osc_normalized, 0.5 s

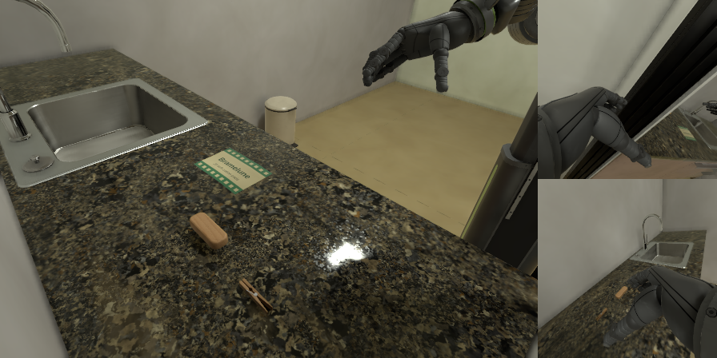R 396 -457 1210, 77 -12 -63, -16 -99 -1, 81, tips 13 -10 103, 18 89 104, 3 90 105, -11 90 102, -24 88 86. L 444 37 1148, -32 -90 -31, -95 30 11, 81, tips 13 10 103, 18 -89 104, 3 -89 105, -11 -90 102, -24 -88 86. Camera 874 -465 1361, -75 -30 -60, -38 93 0

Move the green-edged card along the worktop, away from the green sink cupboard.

[0.008, 0.000, -0.109, 0.004, 0.008, 0.001, -1.00, 0.000, 0.000, 0.000, 0.000, 0.000, 0.000, 0.000, 0.000, 0.000, 0.000, 0.000, 0.000, 0.000, 0.000, 0.000, -0.001, 0.002, -0.099, 0.001, -0.003, 0.004, -1.00, 0.000, 0.000, 0.000, 0.000, 0.000, 0.000, 0.000, 0.000, 0.000, 0.000, 0.000, 0.000, 0.000, 0.000, 0.000]
